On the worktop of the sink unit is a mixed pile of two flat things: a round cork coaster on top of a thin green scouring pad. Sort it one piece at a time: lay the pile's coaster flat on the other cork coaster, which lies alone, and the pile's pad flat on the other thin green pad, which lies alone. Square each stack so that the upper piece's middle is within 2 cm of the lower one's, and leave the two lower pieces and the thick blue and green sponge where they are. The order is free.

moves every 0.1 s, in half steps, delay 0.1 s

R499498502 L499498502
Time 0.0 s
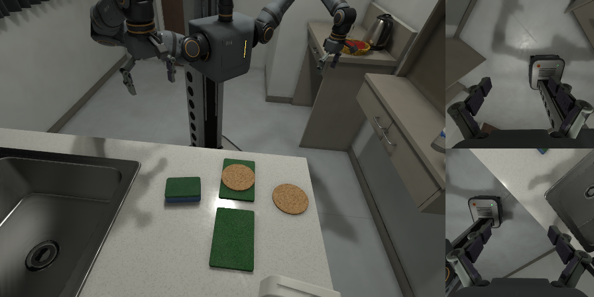C544 R454586396500600500422500437106e408566452 L625624511500600500422500437106e596544583

R499494502 L499494502
R499482502e500482500 L499482502e501482498
R499464504e500466500 L499464502e500466500
R499444504e501444503 L499446504e498448499
R499430504e506424508 L499432504e494438498
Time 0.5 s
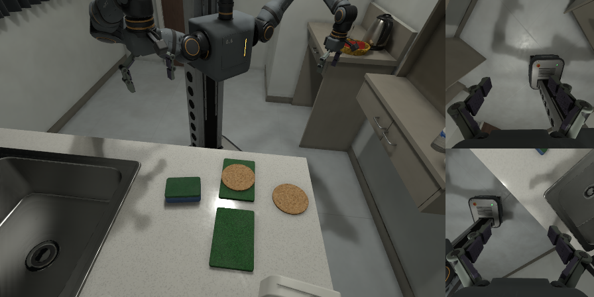C544 R454583396500600500422500437106e408564452 L625621510500600500422500437106e595542582

R499430502e506424508 L499432504e494436498
R499434502e504430506 L501434503e497438497
R499440502e500442500 L499442502e501442498
R499442502e500442500 L499442502e501442498
R499442502e500444500 L499442502e501442498
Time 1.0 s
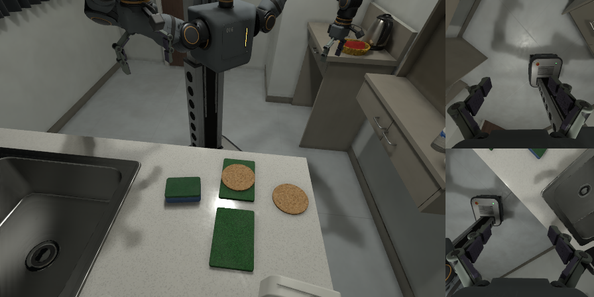C544 R454570396500600500422500437106e409550453 L625608511500600500422500437106e595530582

R499444504e499446497 L499444502e501444498
R499452504e496460492 L499452502e507448498
R501468504e495478490 Le507462498
L499484502
hold
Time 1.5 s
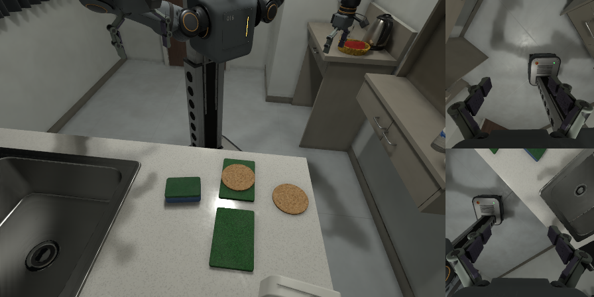C544 R454561396500600500422500437106e408541452 L625599510500600500422500437106e595519582

hold
hold
hold
R497500501
R497504495498500499500
R497514482497500497500
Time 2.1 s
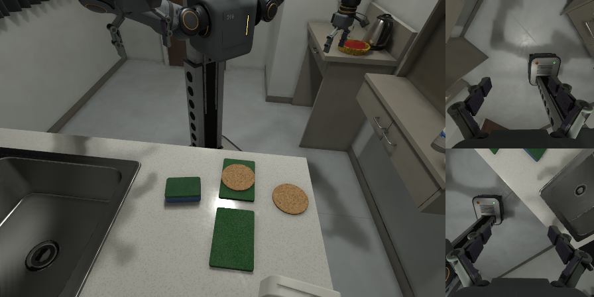C544 R454561396500600500422500437106e408541452 L625599510500600500422500437106e595518582

R497524470495500496500
R497538457494498494500
R499550445492498493500
R504564434490500491500
R512576424488500490500
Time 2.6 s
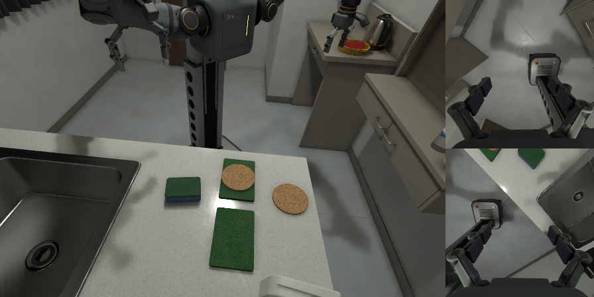C544 R453569387504600496423501437106e408552445 L625599510500600500422500437106e595518582

R522588419488500490500e524612438
R534598414487500489500e537622438
R548606415487500489500e552628437
R565614416488500490500e568636440
R579616422488500492500e583634443
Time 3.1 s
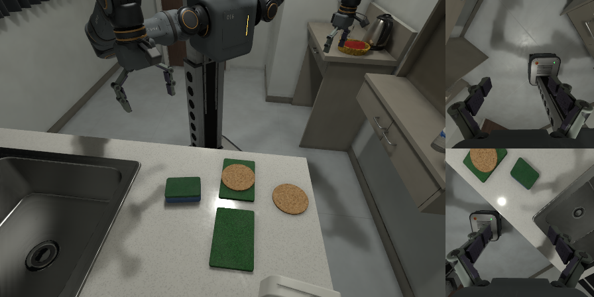C544 R459586371511599490423502437106e412570436 L625599510500600500422500437106e595519582

R596616430490500493500
R609612440490500493500
R623604451490498493500
R629596464491498495500
R634586476492498498500
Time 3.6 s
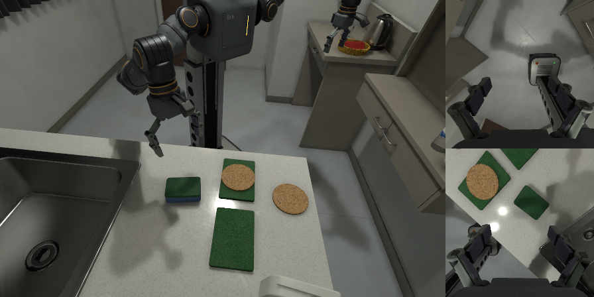C544 R481610357517597484423503436106e435599425 L625599510500600500422500437106e595518583

R632574488492498498500
R629562497
R620550505494496498500
R606540511
R591530512496496501500
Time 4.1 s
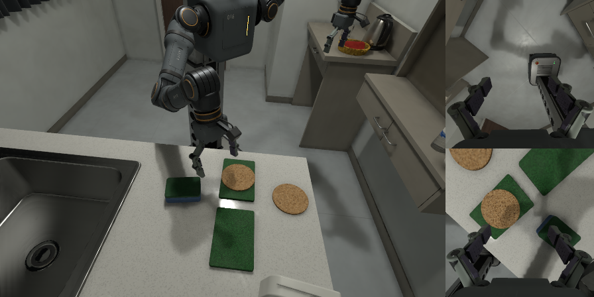C544 R505623356518597481424501434106e458611425 L626599510500600500422500437106e595518583

R572520512
R551512510
R531506508498498499500
hold
hold
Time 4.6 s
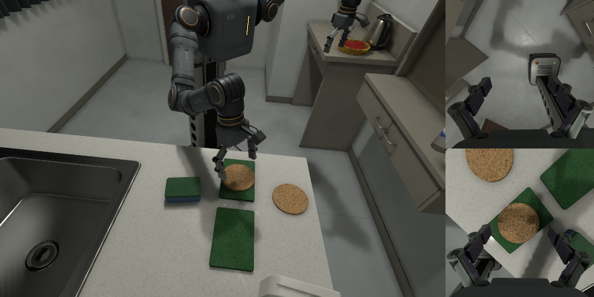C544 R515626357518596480425500433106e468615427 L626599510500600500422500437106e595519583

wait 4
R497496503
hold
hold
R497496503
hold
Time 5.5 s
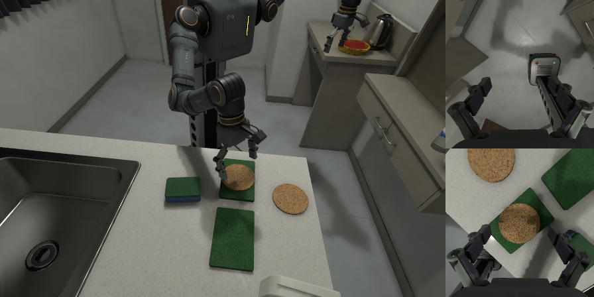C544 R515626358518596480426500433106e468615427 L626599510500600500422500437106e595519583

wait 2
R499514502
R500530500
R500546500
R499550502
R499544502
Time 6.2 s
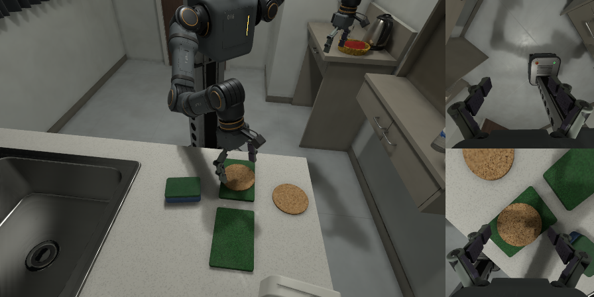C544 R515631358518596480426500433106e467617429 L626599510500600500422500437106e595519583

R499536504
hold
hold
R499502502
R499500502500500500489
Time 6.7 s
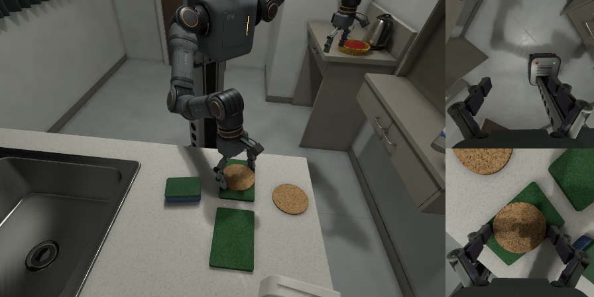C544 R515636358518596480426500433106e466619430 L626599510500600500422500437106e595519583

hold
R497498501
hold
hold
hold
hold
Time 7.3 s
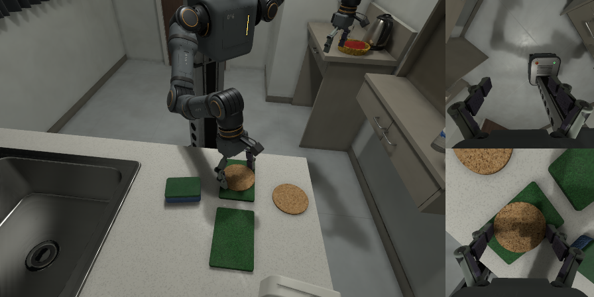C544 R515636358518596480426500433098e466619430 L625599511500600500422500437106e595519583

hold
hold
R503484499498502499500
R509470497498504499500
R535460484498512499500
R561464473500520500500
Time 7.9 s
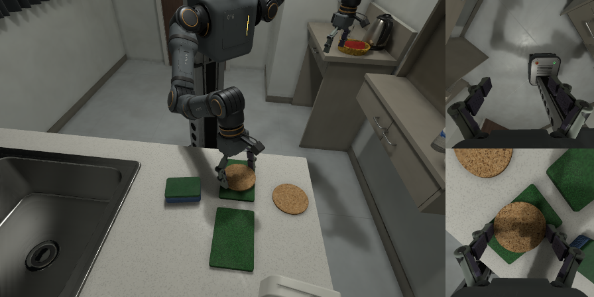C544 R516634357518596479425500434098e467618430 L625599510500600500422500437106e595519583

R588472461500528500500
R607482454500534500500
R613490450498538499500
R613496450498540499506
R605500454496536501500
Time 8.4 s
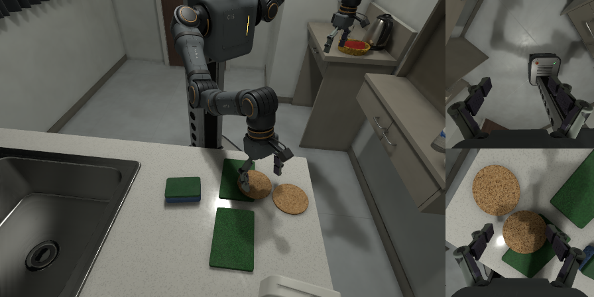C544 R536630348513597477412501453099e491606426 L626599510500600500422500437106e595519583

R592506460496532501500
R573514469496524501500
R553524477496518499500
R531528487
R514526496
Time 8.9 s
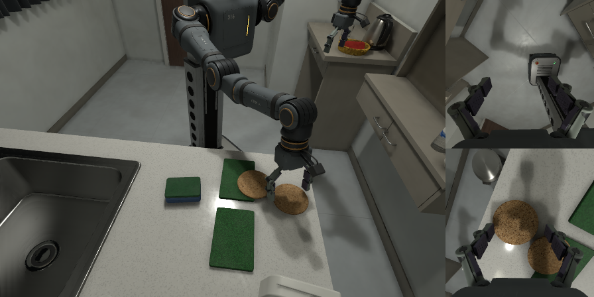C544 R550634341508596474405500468095e503587425 L626599510500600500422500437106e595519583

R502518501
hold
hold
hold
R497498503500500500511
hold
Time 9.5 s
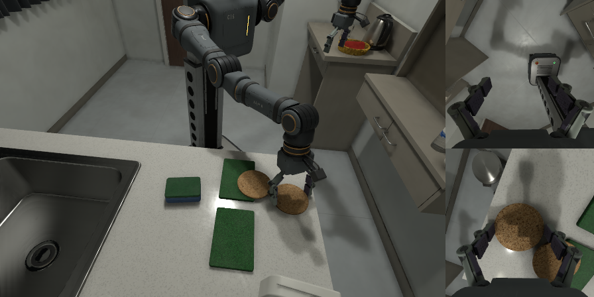C544 R551636341509596474405500469095e503587425 L626599511500600500422500437106e595519583

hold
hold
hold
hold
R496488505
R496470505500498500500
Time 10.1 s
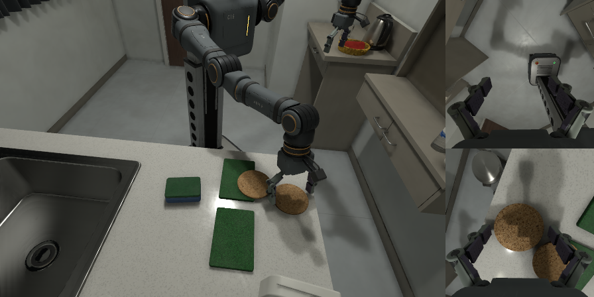C544 R551636341508596474405500469106e503586425 L626599510500600500422500437106e595519583

R487454508500490500500
R465444518500480500500
R440446529500468500500
R420462540500460500500
R412476545500456500500
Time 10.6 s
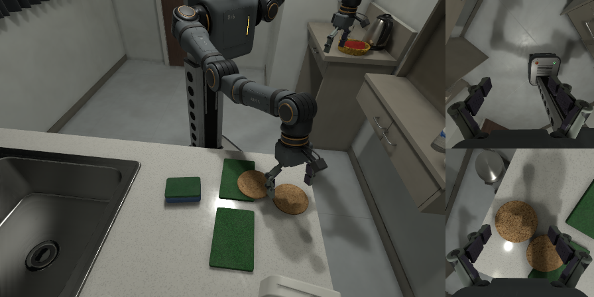C544 R546627343511596474409500459106e498597426 L626599510500600500422500437106e595519583

R410490547502456501500
R416496545502460501500
R429498538502468501500
R445500529502478501500
R465500518502486501500
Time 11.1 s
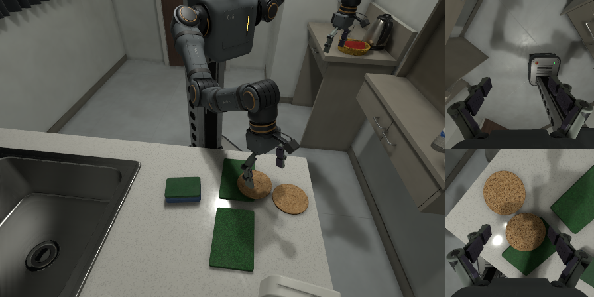C544 R531625351518596478423500437106e484610426 L626599510500600500422500437106e595519583

R480502510
hold
R495500503
hold
hold
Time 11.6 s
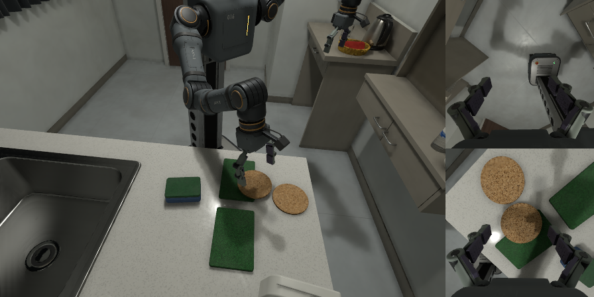C544 R528626353518596479426500433106e481611426 L626599510500600500422500437106e595519583

R496512499
R493528496
R493546496
R494552498
R497546501
R499536502
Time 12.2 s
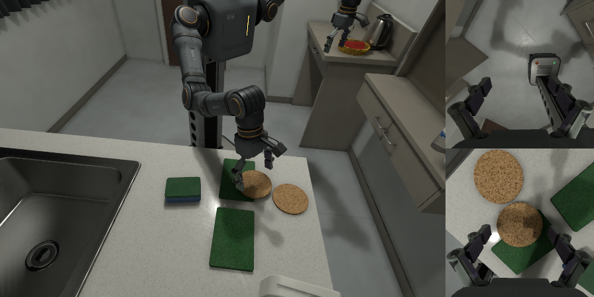C544 R527633352518596479426500433106e479613428 L626599510500600500422500437106e595519583

R499520502
hold
hold
R497498501500500500489
hold
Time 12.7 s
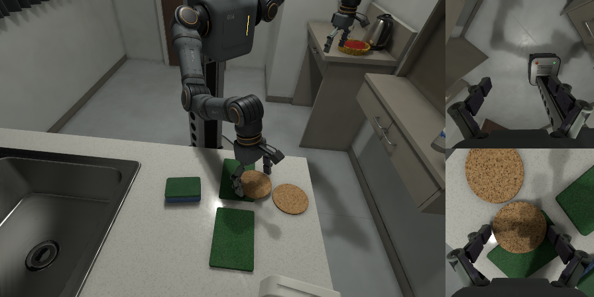C544 R527636352518596479426500433106e479614428 L626599510500600500422500437106e595519583

hold
hold
hold
hold
hold
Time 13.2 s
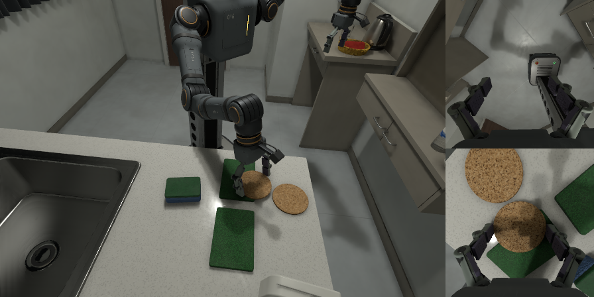C544 R527636352518596479425500433098e479614428 L626599510500600500422500437106e595519583

hold
R502484501501502498500
R509468499500506500500
R531460487500518500500
R555462478500528500500
R575474467500538500500
R587484465498542499500
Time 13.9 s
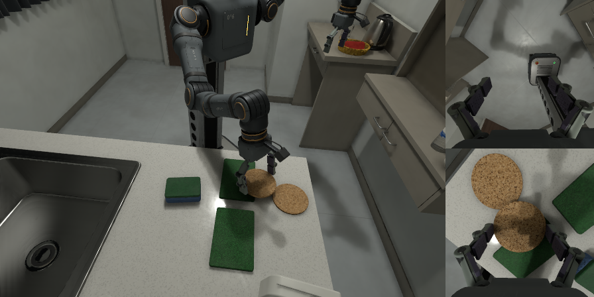C544 R530632350517596479421500439098e484610427 L625599510500600500422500437106e595519583

R587496463498542499500
R584502466497540501500
R568514471498534499500
R550524480496526501500
R528530490496516499500
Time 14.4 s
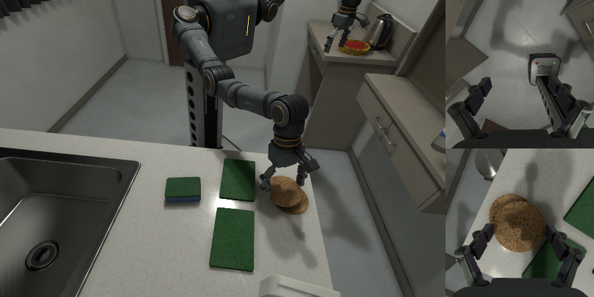C544 R547631343510597476407500462098e500593425 L626599510500600500422500437106e595519583

R514528496
R503520499
R497510501500502500500
hold
hold
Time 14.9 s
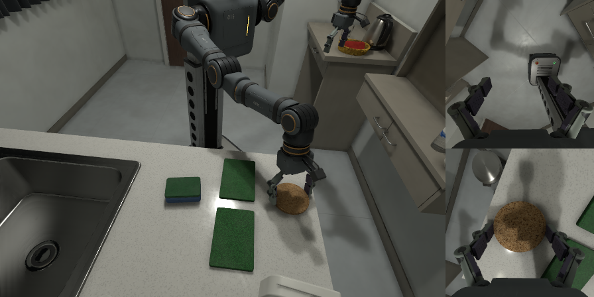C544 R551636341509596474405500469098e503587425 L626599510500600500422500437106e595519583

hold
hold
R497502503500500500508
hold
hold
hold
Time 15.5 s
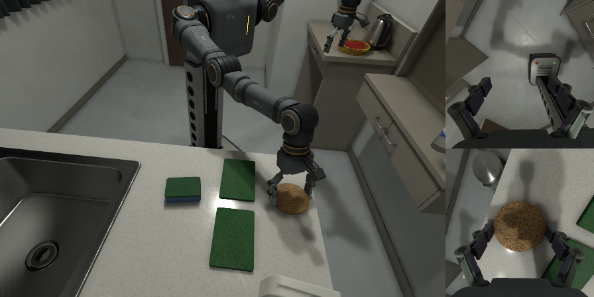C544 R551636341509596474405500469101e503587425 L626599510500600500422500437106e595519583

R496496505
R494480506
R489466509498504499500
R469462517496510499500
R449468530496516501500
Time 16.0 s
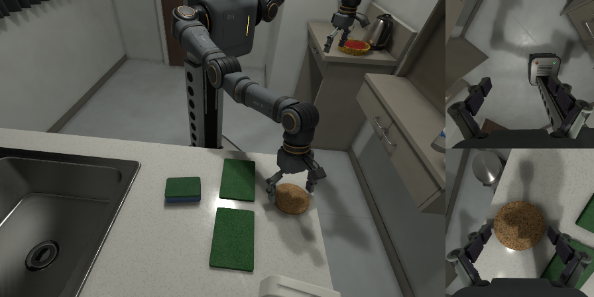C544 R551634341509596474405500470106e503588426 L626599510500600500422500437106e595519583

R426478541494522500500
R405484554490530499500
R392490562488536498500
R384494566487542500500
R389496565489540501500
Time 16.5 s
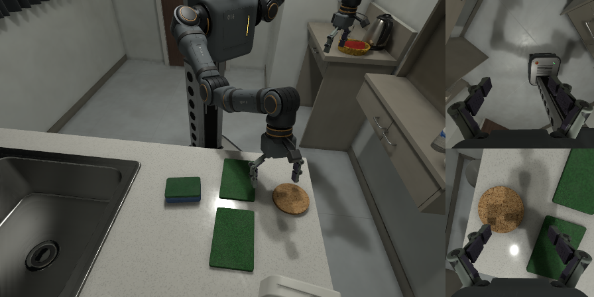C544 R538630349505594467401500485106e494609430 L626599510500600500422500437106e595519583

R400498558491536501500
R413500548494528500500
R431500539496520501500
R449500528497514501500
R467500517
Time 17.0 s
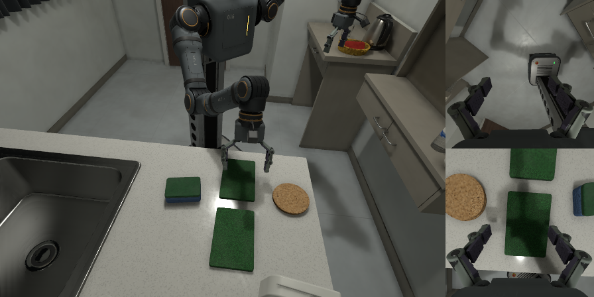C544 R518629360497592460400500508106e478624436 L626599510500600500422500437106e595519583

R482500509
R492500506500502500500
hold
hold
hold
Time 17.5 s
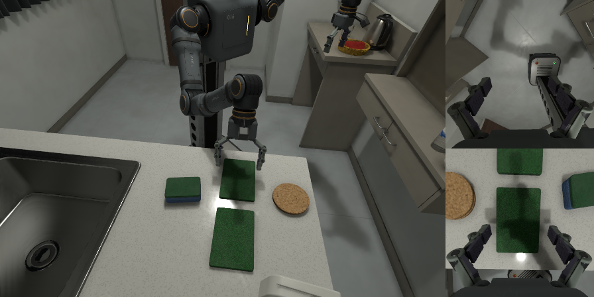C544 R515630361496591460401500511106e476625436 L626599510500600500422500437106e595519583

R502508501
R504522499
R506534502
R502538501
R499534502
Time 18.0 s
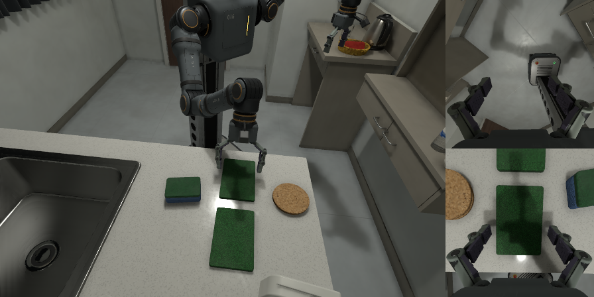C544 R516633361496591460401500511106e476625437 L626599510500600500422500437106e595519583

R497526501
hold
R499506502
R499502502
R499500502500502500493
